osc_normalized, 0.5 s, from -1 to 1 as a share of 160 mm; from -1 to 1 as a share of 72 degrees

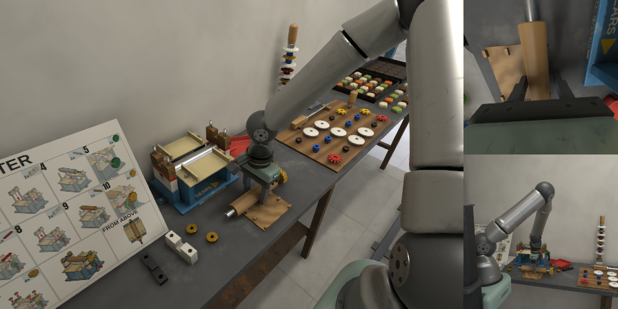R 426 -132 22, 0 0 -100, 100 0 0, 52. Base. Camera 111 284 569, 55 -56 -62, -70 -72 2

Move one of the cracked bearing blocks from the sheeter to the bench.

[0.000, 0.000, 0.243, 0.000, 0.000, 0.000, 0.06, 0.000, 0.000, 0.000]
